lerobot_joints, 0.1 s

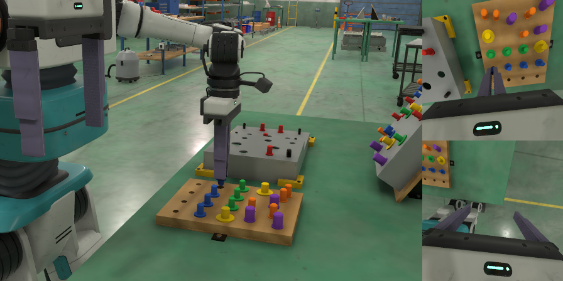R joints 120 78 -90 132 115 -107 58, 289 -309 244, 0 0 -100, 0 -100 0, 128. L joints 75 34 -83 114 -102 94 -101, 387 108 54, 0 0 -100, 0 -100 0, 7. Torso joints 390. Base. Camera 618 -824 413, -25 92 -29, 96 27 3
{"right_j1.pos": 120.3, "right_j2.pos": 78.0, "right_j3.pos": -90.1, "right_j4.pos": 132.1, "right_j5.pos": 115.2, "right_j6.pos": -107.1, "right_j7.pos": 58.0, "right_grip.pos": 100, "left_j1.pos": 75.0, "left_j2.pos": 34.0, "left_j3.pos": -82.9, "left_j4.pos": 114.3, "left_j5.pos": -102.1, "left_j6.pos": 93.7, "left_j7.pos": -101.0, "left_grip.pos": 5, "t1.pos": 389.9, "forward.pos": 0.0, "left.pos": 0.0, "turn_left.pos": 0.0}

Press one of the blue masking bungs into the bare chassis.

{"right_j1.pos": 120.3, "right_j2.pos": 77.9, "right_j3.pos": -90.1, "right_j4.pos": 132.1, "right_j5.pos": 115.2, "right_j6.pos": -107.1, "right_j7.pos": 58.0, "right_grip.pos": 100, "left_j1.pos": 77.5, "left_j2.pos": 38.5, "left_j3.pos": -80.3, "left_j4.pos": 115.7, "left_j5.pos": -98.3, "left_j6.pos": 95.8, "left_j7.pos": -103.6, "left_grip.pos": 0, "t1.pos": 389.9, "forward.pos": 0.0, "left.pos": 0.1, "turn_left.pos": 0.0}
